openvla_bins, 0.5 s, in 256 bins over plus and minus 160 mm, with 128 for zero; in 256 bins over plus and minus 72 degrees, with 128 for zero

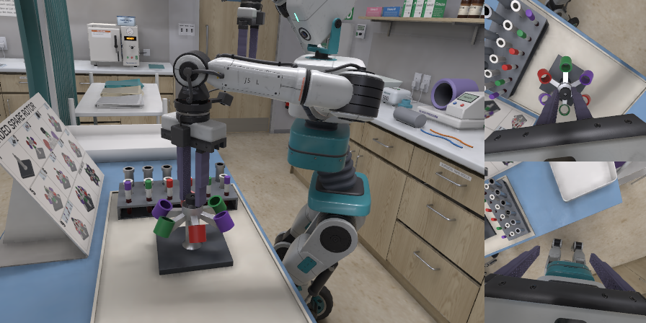R 15 -316 1164, -6 93 37, 26 -34 90, 128. L -102 72 745, -5 93 37, 82 25 -51, 31. Base. Camera 486, 6 -93 -37

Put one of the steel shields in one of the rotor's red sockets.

128 128 128 128 128 128 255 129 115 126 128 127 128 80 128 128 128
